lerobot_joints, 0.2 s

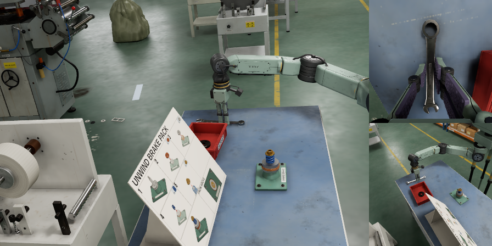R joints 51 93 -80 71 -90 100 -155, 825 -169 20, 0 0 -100, 9 100 0, 17. Torso joints 575. Base. Camera 452 1423 830, 29 -85 -44, -96 -26 -13
{"j1.pos": 50.9, "j2.pos": 93.4, "j3.pos": -80.1, "j4.pos": 70.7, "j5.pos": -90.3, "j6.pos": 100.3, "j7.pos": -154.6, "grip.pos": 14, "t1.pos": 574.7, "forward.pos": 0.0, "left.pos": 0.0, "turn_left.pos": 0.0}

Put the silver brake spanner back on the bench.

{"j1.pos": 50.8, "j2.pos": 93.2, "j3.pos": -80.1, "j4.pos": 70.4, "j5.pos": -90.0, "j6.pos": 100.5, "j7.pos": -154.7, "grip.pos": 27, "t1.pos": 574.7, "forward.pos": 0.0, "left.pos": 0.0, "turn_left.pos": 0.0}
